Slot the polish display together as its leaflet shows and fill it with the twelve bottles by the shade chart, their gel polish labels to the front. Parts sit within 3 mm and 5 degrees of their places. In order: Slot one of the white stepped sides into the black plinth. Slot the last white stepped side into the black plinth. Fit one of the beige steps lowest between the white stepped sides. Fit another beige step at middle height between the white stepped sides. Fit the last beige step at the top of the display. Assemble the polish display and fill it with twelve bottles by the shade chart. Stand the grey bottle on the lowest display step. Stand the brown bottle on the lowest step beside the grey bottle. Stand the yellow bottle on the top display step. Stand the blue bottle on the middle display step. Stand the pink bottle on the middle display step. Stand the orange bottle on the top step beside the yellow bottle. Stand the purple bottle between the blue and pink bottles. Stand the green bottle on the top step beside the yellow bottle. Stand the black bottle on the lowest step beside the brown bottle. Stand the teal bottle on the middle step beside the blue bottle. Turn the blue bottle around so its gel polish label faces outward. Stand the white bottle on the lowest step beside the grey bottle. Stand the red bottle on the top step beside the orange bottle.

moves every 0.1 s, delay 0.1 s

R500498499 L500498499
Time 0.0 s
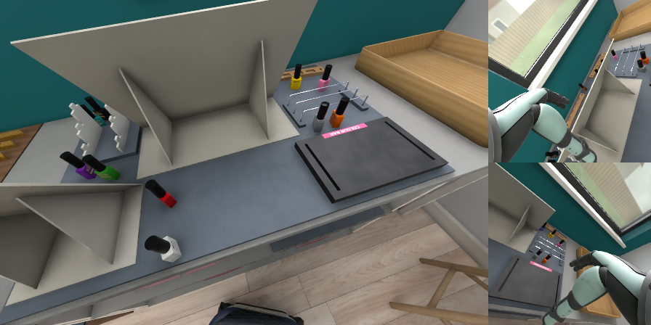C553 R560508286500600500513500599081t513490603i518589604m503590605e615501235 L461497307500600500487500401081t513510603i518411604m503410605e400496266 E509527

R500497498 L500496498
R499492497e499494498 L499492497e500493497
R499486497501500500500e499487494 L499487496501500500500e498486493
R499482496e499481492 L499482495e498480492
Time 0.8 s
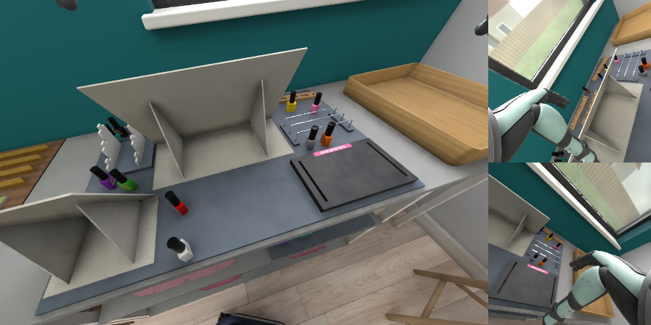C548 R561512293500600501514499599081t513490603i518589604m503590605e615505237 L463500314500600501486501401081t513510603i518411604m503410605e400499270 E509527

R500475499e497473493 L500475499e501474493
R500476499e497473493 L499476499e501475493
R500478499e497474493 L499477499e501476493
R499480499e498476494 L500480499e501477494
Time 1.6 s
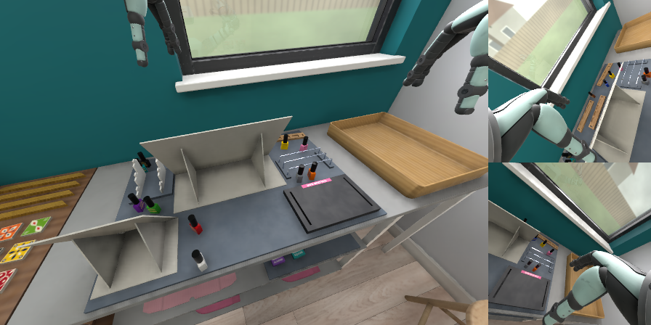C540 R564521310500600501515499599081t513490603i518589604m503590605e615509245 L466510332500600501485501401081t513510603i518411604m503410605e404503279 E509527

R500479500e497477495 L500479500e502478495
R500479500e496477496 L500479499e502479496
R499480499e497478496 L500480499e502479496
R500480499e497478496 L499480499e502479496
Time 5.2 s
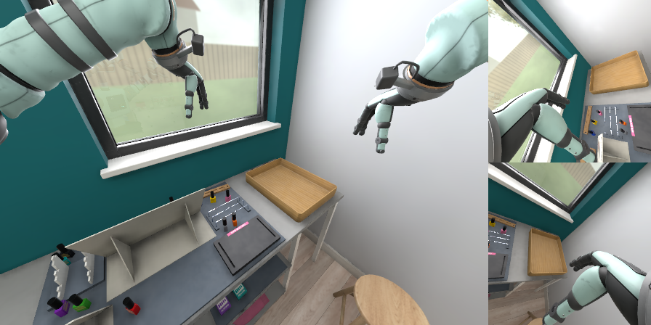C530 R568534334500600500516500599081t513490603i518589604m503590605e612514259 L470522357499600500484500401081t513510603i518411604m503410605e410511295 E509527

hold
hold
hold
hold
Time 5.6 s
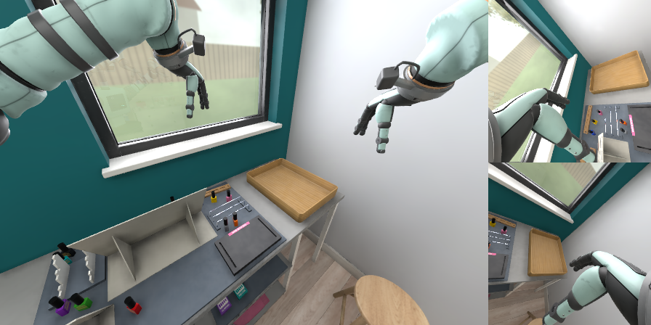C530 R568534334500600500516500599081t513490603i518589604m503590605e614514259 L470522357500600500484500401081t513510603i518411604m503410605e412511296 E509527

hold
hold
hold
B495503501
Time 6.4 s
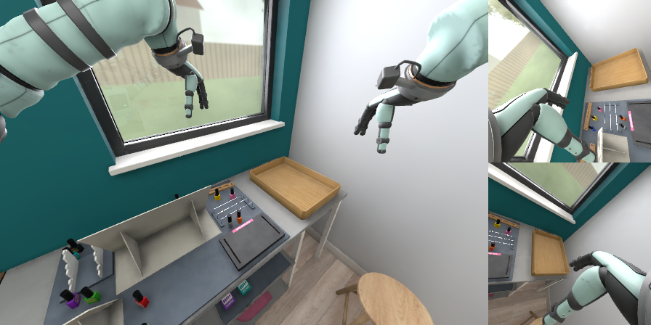C530 R568534334500600500516500599081t513490603i518589604m503590605e613514259 L470522356499600500484500401081t513510603i518411604m503410605e411511296 E509527

hold
hold
L511502508
hold
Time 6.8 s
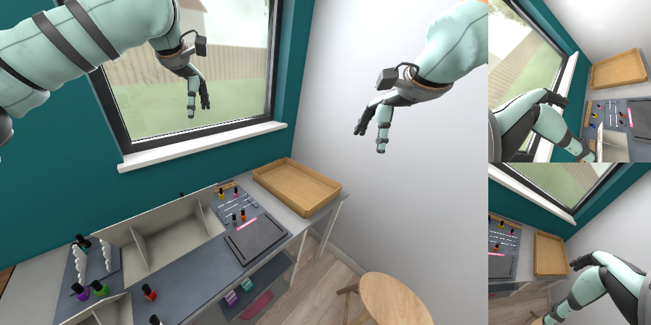C530 R569534335500600500516500599081t513490603i518589604m503590605e614514260 L471523358500600499484499401081t513510603i518411604m503410605e412511297 E509527

hold
hold
hold
hold
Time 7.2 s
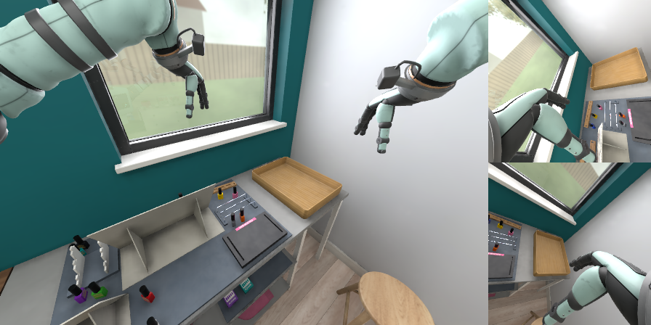C530 R568533334500600501516499599081t513490603i518589604m503590605e614514260 L470522357500600500484500401081t513510603i518411604m503410605e412511296 E509527

hold
L494507500500497500500t500498501i500502501m500503500
R501499499 L481515496500494500500t500492501i500508501m500508500
L469523493500490499500t500489501i500511501m500512500
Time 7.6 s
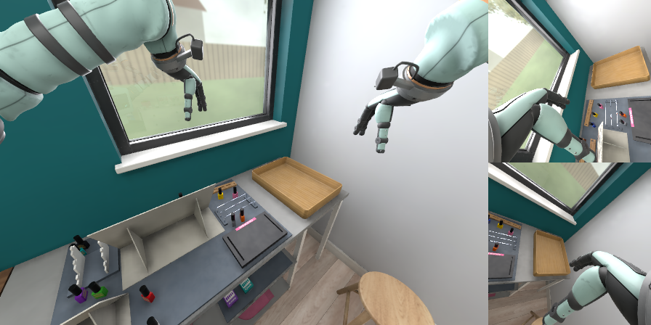C530 R568534334500600500516500599081t513490603i518589604m503590605e613514259 L466526356500600500489500401081t513508604i518414605m503414605e406512294 E509527

L461529491500486498500t500488500i500512500m500512500
L458531492500484498500t500488500i500511500m500512500
L459533494500483499500t500488500i500511500m500512500
L461534494499482499500t500486500i500512500m500512500
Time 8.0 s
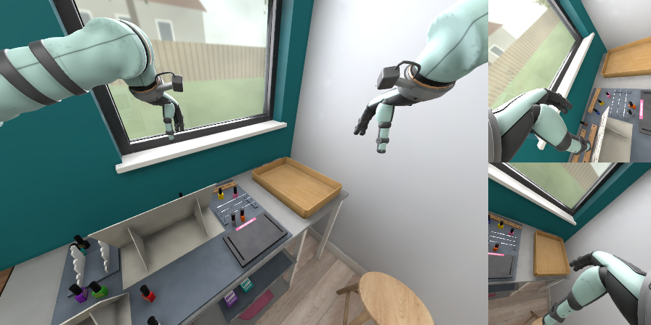C530 R568534334500600500516500599081t513490603i518589604m503590605e614514260 L452538354502600501509501400055t513495604i518427605m503427605e397517289 E509527

L461533494499481499500t500487500i500511500m500512500
L461532494500479499500t500489500i500511500m500511500
L460532493501478498500t500497499i500503499m500502499
L459533492501478498500t501485496i500511497m500506498
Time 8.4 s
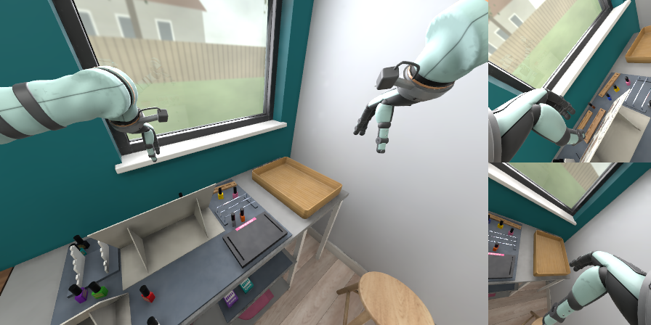C530 R568534334500600500516500599081t513490603i518589604m503590605e613514259 L434554352505600502539500408027t513481605i518441606m503441605e386522280 E509527

L459533492501478499500t500498500i500502500m500502500
L460532493501477499500t500493499i500505500m500503500
L461532493501476499500t502484494i499512496m500507498
L461533493501476499500t500503501i500498501m500500501
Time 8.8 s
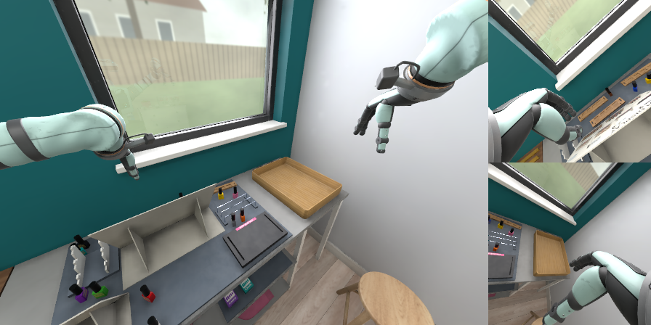C530 R568534334500600500516500599081t513490603i518589604m503590605e614514260 L416569349506600506568500427016t513474603i518446605m504444605e380527273 E509527

L461533493501476499500
L461533493502476500500
L460533493502476500500
L461532493502476500500
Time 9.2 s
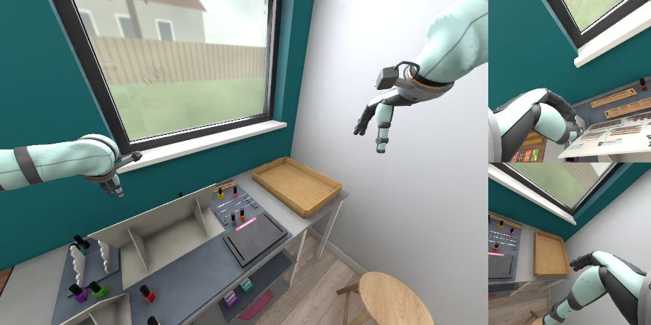C530 R568534334500600500516500599081t513490603i518589604m503590605e614514260 L398585347505599510590500457020t513476604i518444606m503444606e377531269 E509527

L461532492502477500500
L461533493502477500500
L461532493502477500500
L462532493503478501500
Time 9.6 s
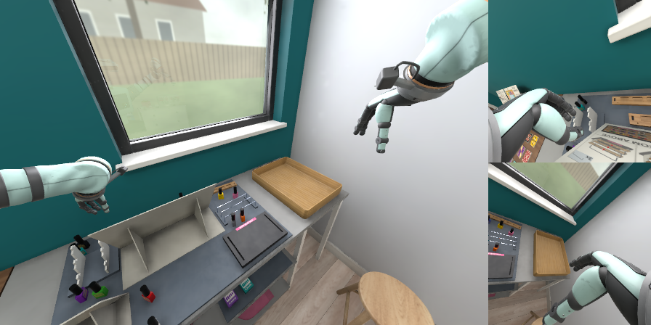C530 R568534334500600500516500599081t513490603i518589604m503590605e614514260 L378602344501599514600499496021t513477604i518443606m503444606e376535270 E509527

L462533493502479501500
L462532493502479501500e504510514
L462532493502480501500e505510515
L462532494502481501500
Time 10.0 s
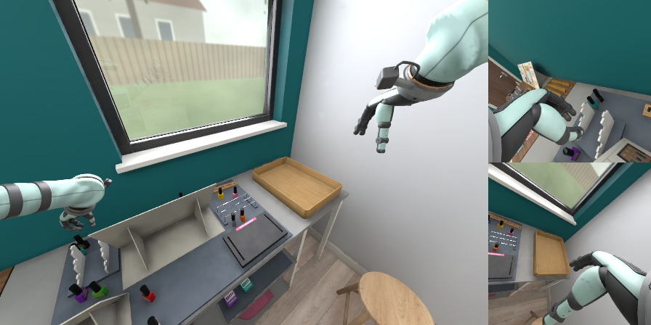C530 R568534334500600500516500599081t513490603i518589604m503590605e614514260 L362616341496599516597500524021t513477604i518443606m503444606e377538273 E509527

L462533494502482501500
L462533494502484501500
L464533494502485501500
L473529495502489501500
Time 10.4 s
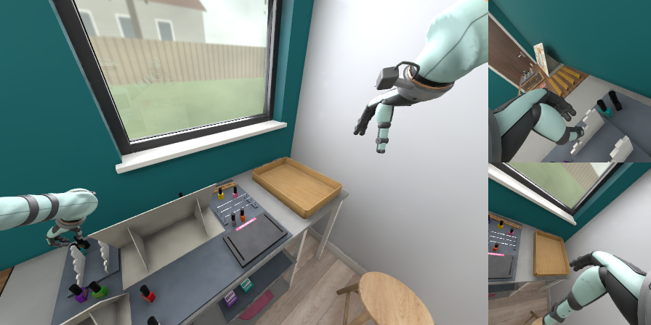C530 R568534334500600500516500599081t513490603i518589604m503590605e614514260 L343634338490598516585500552021t513477604i518443606m503444606e380550282 E509527

L483522497501492501500
L492512498
L498503499501499501500
hold
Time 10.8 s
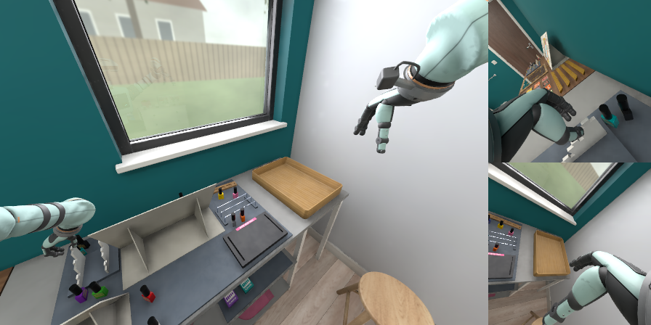C530 R568534334500600500516500599081t513490603i518589604m503590605e614514259 L337640338488598516581500558021t513477604i518443606m503444606e382556285 E509527

hold
hold
hold
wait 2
L502497498
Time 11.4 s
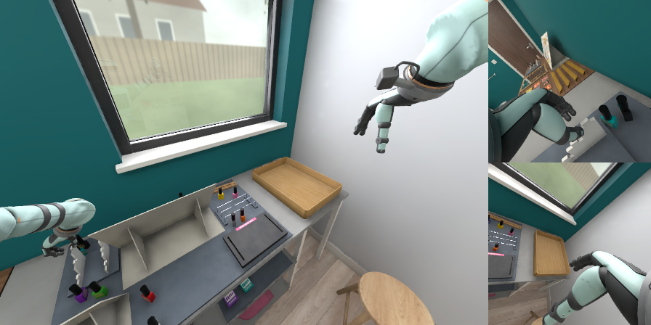C530 R568534334500600500516500599081t513490603i518589604m503590605e614514259 L337640338487598517581501558021t513477604i518443606m503444606e382556285 E509527

L502496497
hold
hold
hold
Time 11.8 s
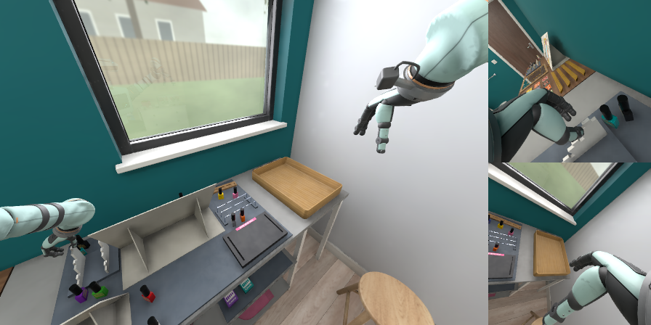C530 R568534334500600500516500599081t513490603i518589604m503590605e614514260 L338640337487598517581500558021t513477604i518443606m503443606e382555285 E509527

L501505500
L502513500
L502518499500499500500
L502521499
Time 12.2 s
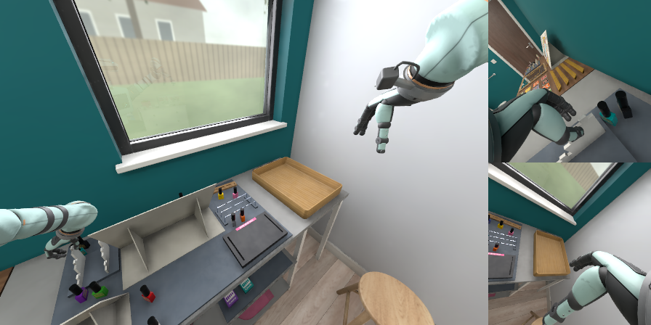C530 R568534334500600500516500599081t513490603i518589604m503590605e614514260 L338646338487598516581500559021t513477604i518443606m503443606e383560287 E509527

L502524499
L501523498
L501514498
L501504499
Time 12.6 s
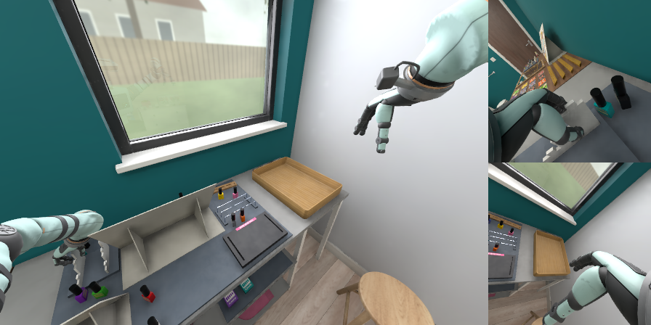C530 R568534334500600500516500599081t513490603i518589604m503590605e614514259 L338655337488598516581500559021t513477604i518443606m503444606e386567289 E509527

hold
hold
Lt500494500i500506499m500505499
Lt501490500i500509500m500511500
L501498499500500499500i500509500
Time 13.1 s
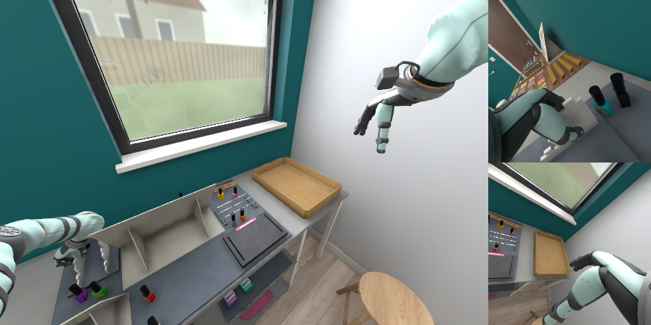C530 R568534334500600500516500599081t513490603i518589604m503590605e614514260 L338656338487598517581500559017t513475605i518446605m503446605e386568289 E509527

Li500507500
Lt500497500
Lt499496500m500503499
Lt499494499i500503499m500504498
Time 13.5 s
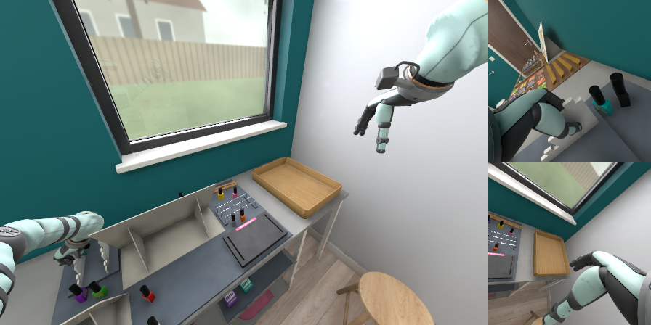C530 R568534334500600500516500599081t513490603i518589604m503590605e614514259 L338656338488598516581500559004t514469605i518453606m503453606e386568289 E509527

Lt499492498i500504499m500505497
Lt499490497i500505498m500506496
Lt499489496i499505497m501506495
Lt499488495
hold
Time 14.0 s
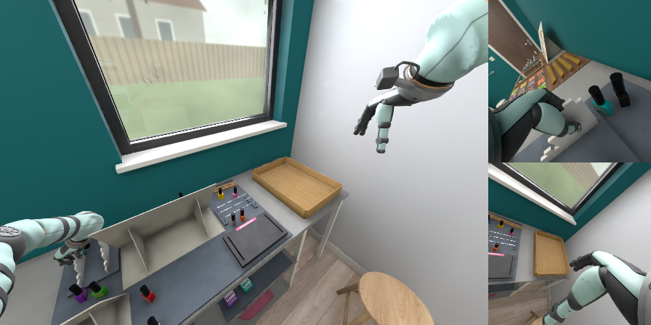C530 R568534334500600500516500599081t513490603i518589604m503590605e614514259 L338656338488598517581500559002t513468605i518454605m503454605e386568289 E509527

L501496499
L501486499500501500500
L501473498500504500500
L504460495500510500500e485459484
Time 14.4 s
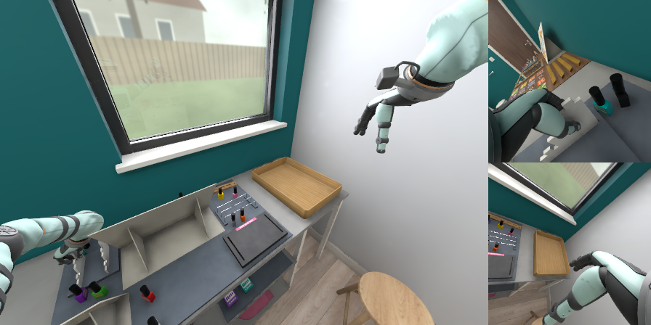C530 R568534334500600500516500599081t513490603i518589604m503590605e614514259 L338652337489598516582500558001t512467604i517453605m504454604e384563287 E509527

L508451491500516500500
L516453482500520499500
L524459475500522499500
L531471468500524499500
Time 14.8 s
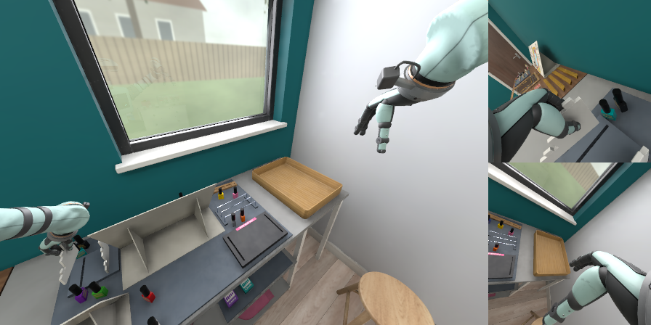C530 R568534334500600500516500599081t513490603i518589604m503590605e614514259 L343633332493598519594500535001t513467604i517453605m504454604e375543271 E509527

L536482465500525499500
L541490468500527499500
L546495473499528499500
L550498482499529499500
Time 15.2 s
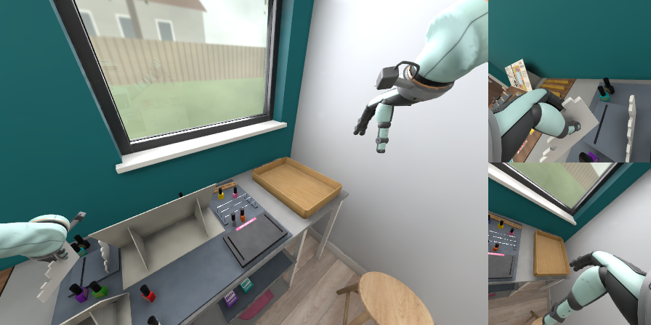C530 R568534335500600500516500599081t513490603i518589604m503590605e614514260 L357627321500598521600500502001t513467604i517453605m504454604e372536256 E509527

L552500491500530499500
L553503499500531499500
L553505506500532499500
L553506511500533499500
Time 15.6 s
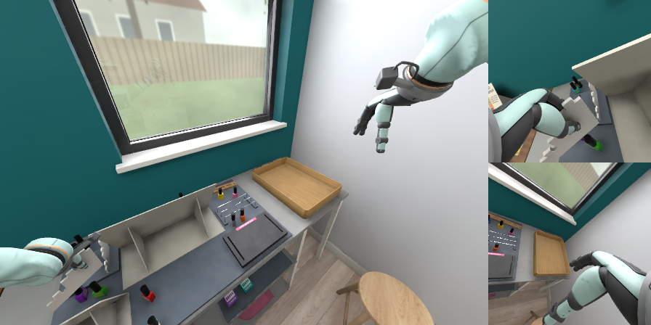C530 R568534335500600500516500599081t513490603i518589604m503590605e614514260 L380627317509598519591500458001t513467604i517453605m504454604e371534251 E509527

L552506513500533499500
L552506513500533499500
L552506514500533499500
L552506514500533500500
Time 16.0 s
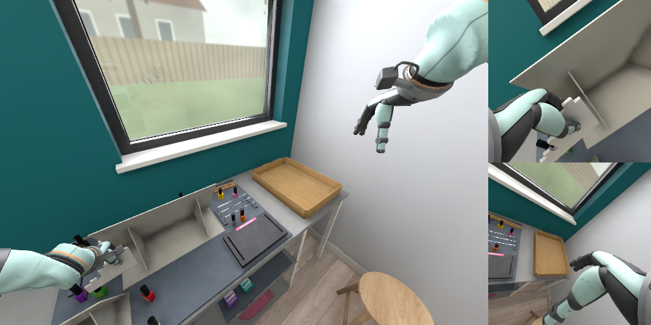C530 R568534335500600500516500599081t513490603i518589604m503590605e614514260 L403630322517598512560499420001t513467604i517453605m504454604e372537258 E509527

L552507514500533500500e508511531
L552506514500533499500e511510533
L552506515500532499500e513510534
L552506514500531499500e518512537
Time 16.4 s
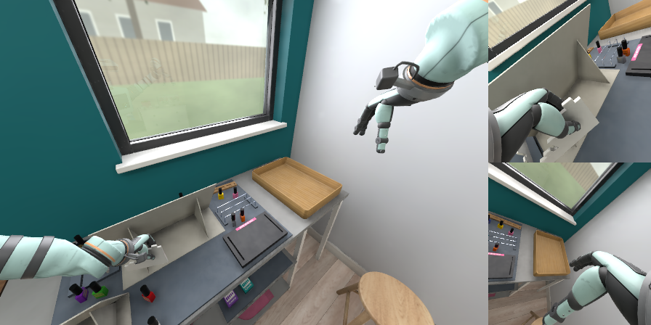C530 R568534335500600500516500599081t513490603i518589604m503590605e614514260 L428634329521598500508499400001t513467604i517453605m504454604e376543275 E509527

L552506514500531500500e522509539
L553506514500530500500e528507542
L553506515501528499500e534504543
L553506514501527499500
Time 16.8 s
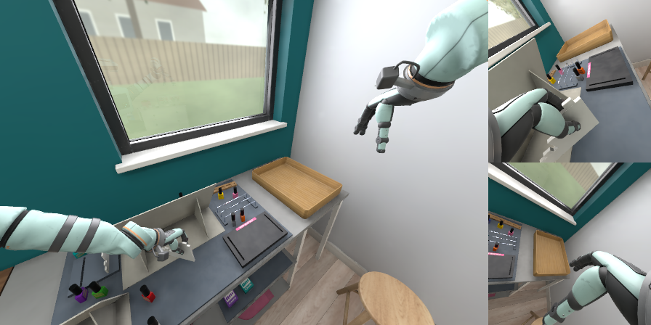C530 R568534334500600500516500599081t513490603i518589604m503590605e614514260 L448637335519598492468498405001t513467604i517453605m504454604e384546287 E509527

L553505514500526500500
L552505514500523500500
L552506514501521500500
L552507513501519500500
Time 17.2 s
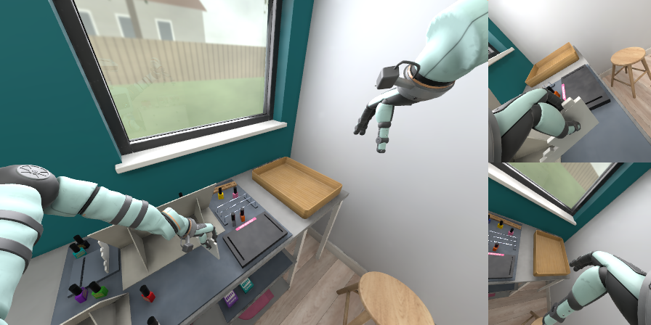C530 R568534334500600500516500599081t513490603i518589604m503590605e614514259 L471641341515598485434499425001t513467604i517453605m504454604e405544306 E509527

L548509512500515500500
L537512509500508500500
L524514505501503500500
L511510502
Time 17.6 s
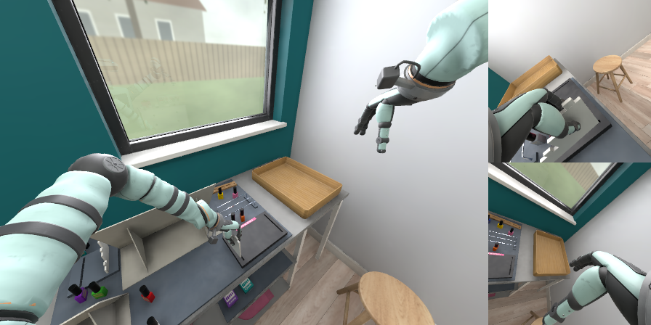C530 R568534334500600500516500599081t513490603i518589604m503590605e613514259 L492647347511598482419498442001t513467604i517453605m504454604e431548316 E509527

hold
L499499499
L499499499
hold
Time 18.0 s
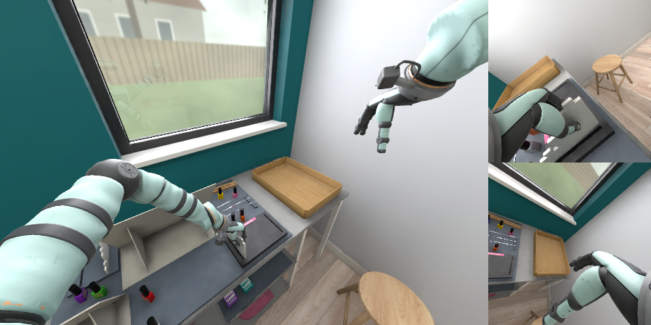C530 R568534334500600500516500599081t513490603i518589604m503590605e614514259 L494649348511598483419499442001t513467604i517453605m504454604e433549316 E509527

hold
hold
hold
hold
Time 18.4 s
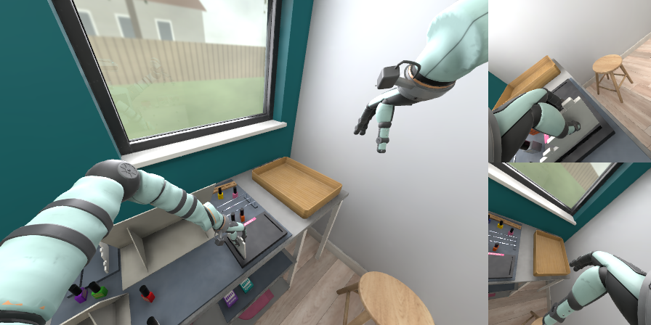C530 R568534334500600500516500599081t513490603i518589604m503590605e613514259 L494649348511598483419499442001t513467604i517453605m504454604e432549316 E509527

L498499499
hold
L499498499
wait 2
L499499499500501501500
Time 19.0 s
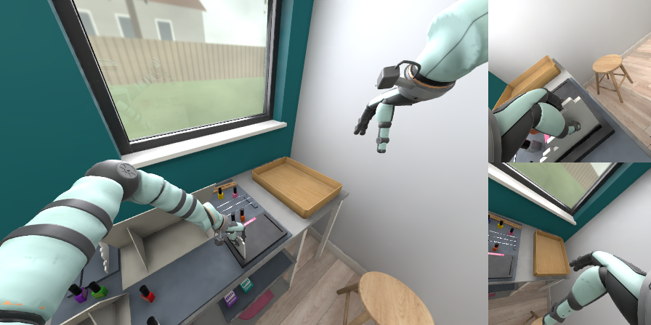C530 R568534334500600500516500599081t513490603i518589604m503590605e613514259 L494649348511598483419499442001t513467604i517453605m504454604e432549316 E509527

L498499499499502501500
L498499499499503501500
L498500499499503502500
L499500499
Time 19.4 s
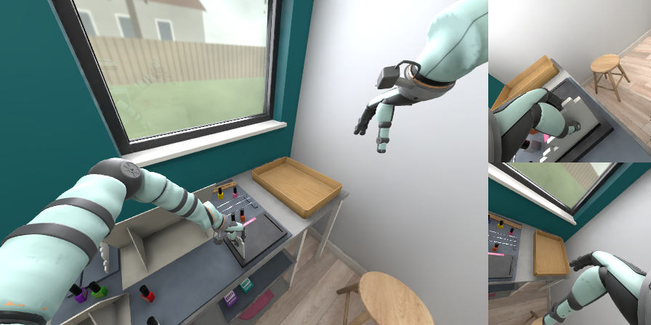C530 R568534334500600500516500599081t513490603i518589604m503590605e613514259 L493649348509598481417497445001t513467604i517453605m504454604e435548316 E509527

L500500498
hold
hold
hold
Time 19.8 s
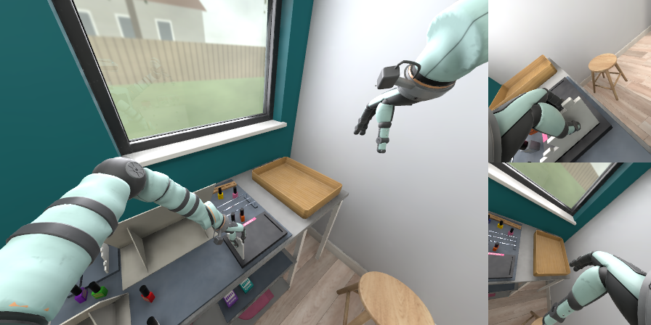C530 R568534334500600500516500599081t513490603i518589604m503590605e613514259 L493650348508598481416496445001t513467604i517453605m504454604e436548316 E509527

L500499499
L500501499
L500504499
L499506499
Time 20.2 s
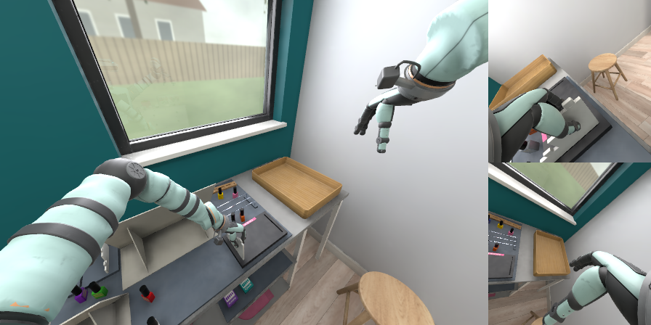C530 R568534334500600500516500599081t513490603i518589604m503590605e613514259 L493651348508598480416496445001t513467604i517453605m504454604e436548317 E509527

L499507499
L500506499
L500503499
L499501499
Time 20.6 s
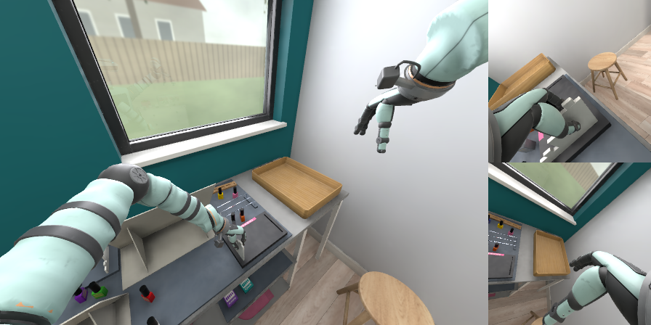C530 R568534334500600500516500599081t513490603i518589604m503590605e613514259 L493654348508598480416496445001t513467604i517453605m504454604e436552317 E509527

hold
hold
Lt499500500i500501500m500500501
L499498499t501500500i500501500m500501500
Lt500501500i500499500m500499500
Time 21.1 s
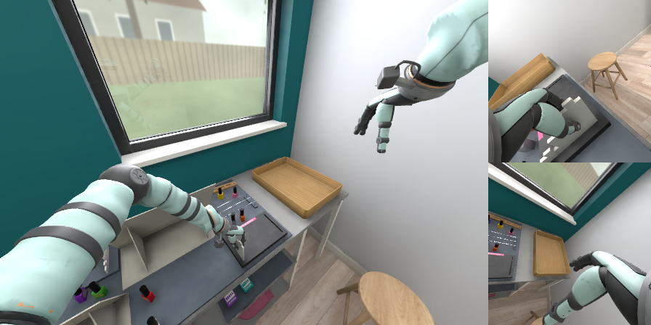C530 R568534334500600500516500599081t513490603i518589604m503590605e613514259 L493654348508598481416496445002t513468604i517453605m504453604e436552317 E509527

Lt500501499i500498499m500499499
Lt499501500i500497500m500497500
Lt500502500i500497500m500497500
Lt500506500i500495500m500494500
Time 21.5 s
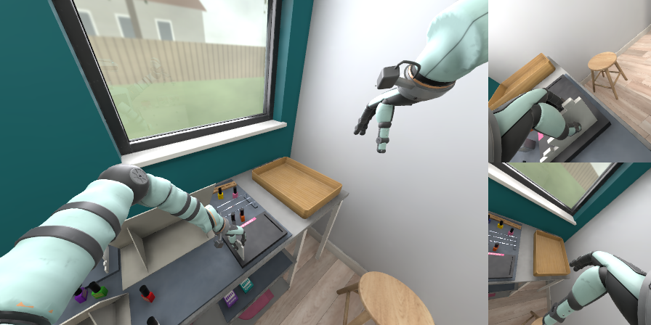C530 R568534334500600500516500599081t513490603i518589604m503590605e613514259 L493654348508598481416496445006t513470604i517451605m504452604e436552317 E509527

Li500496500m500496500
Lm500497501
L500494499t500504500i500496501m499496501
L500482499
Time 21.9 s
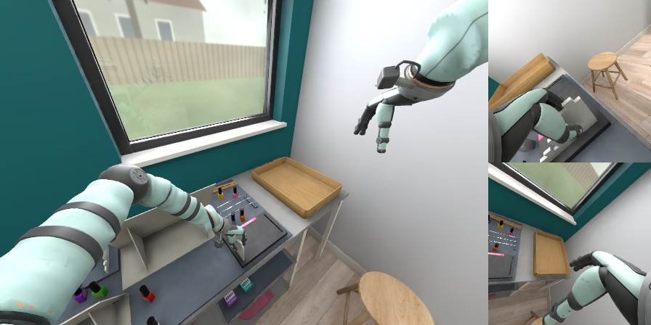C530 R568534334500600500516500599081t513490603i518589604m503590605e613514259 L493654348508598481416496445016t513475604i517447605m504447605e436552317 E509527

L499469499
L498456498m500499500
L496449499501500500500
L491447500502500501500
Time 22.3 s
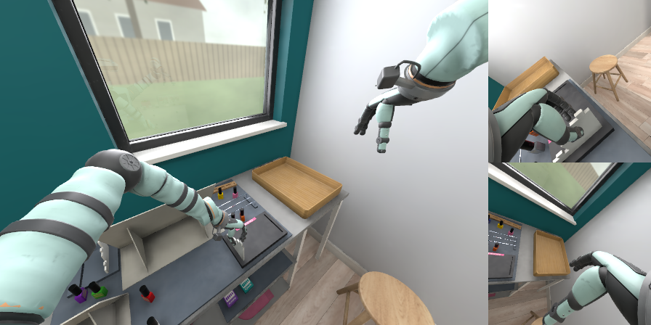C530 R568534334500600500516500599081t513490603i518589604m503590605e613514259 L493642348508598481417496445022t513478604i517444606m503443605e435540315 E509527

L484448501503500503500
L474452503504500503500
L466458505504500503500e478468481
L458466506504500503500e465480481
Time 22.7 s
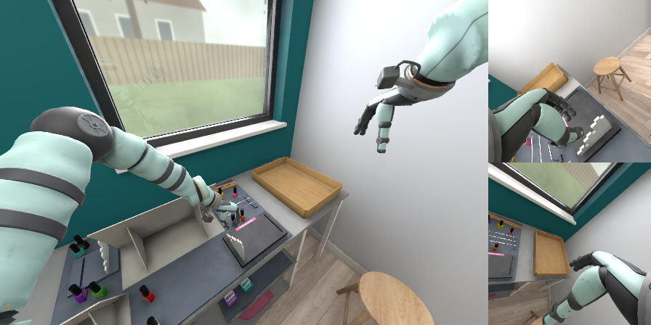C530 R568534334500600500516500599081t513490603i518589604m503590605e613514259 L485620349505599486417497444022t513478604i517443606m503443605e432520309 E509527

R498498499 L452472507505500504500e461488481
L450476507506500504500e461493480
L450478507506500504500e461498479
L450479507506500504500e462502478
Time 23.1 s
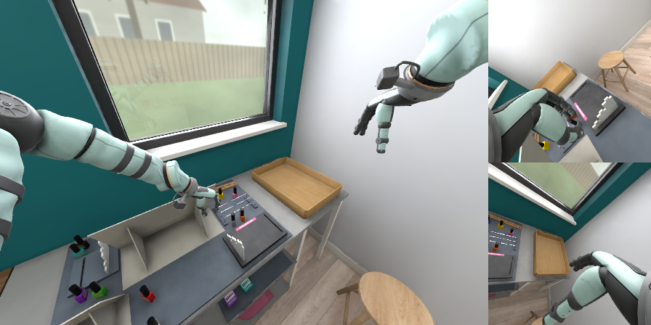C530 R568534334500600500516500599081t513490603i518589604m503590605e614514259 L463607353500600496417498444022t513478604i517443606m503443605e410513297 E509527

L449479507506500505500e465503477
L448482506506499505500e467505476
L448486505506499505500e469508476
L447490503507500505500e468515476
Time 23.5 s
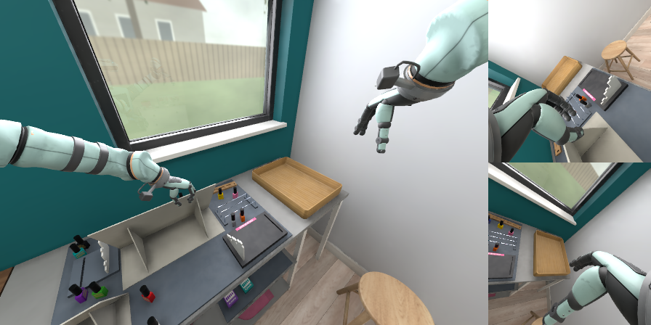C530 R568534334500600500516500599081t513490603i518589604m503590605e614514259 L444599356495600504418498444022t513478604i517443606m503443605e398515288 E509527

L446496501507500505500e468521475
L445502499506499504500e470524475
L446507496506499504500e474525476
L448511494507499505500e479523478
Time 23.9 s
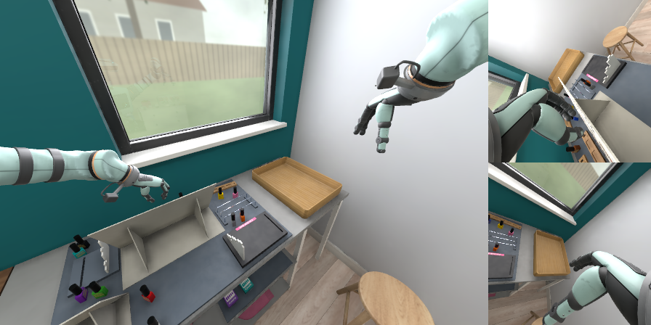C530 R568534334500600500516500599081t513490603i518589604m503590605e614514259 L417599357489598515418499443022t513478604i517443606m503443605e381526274 E509527

L449515493506499505500e483521480
L450516493506499504500e488515484
L451517492506499504500e492510488
L451517492506500504500e494509491
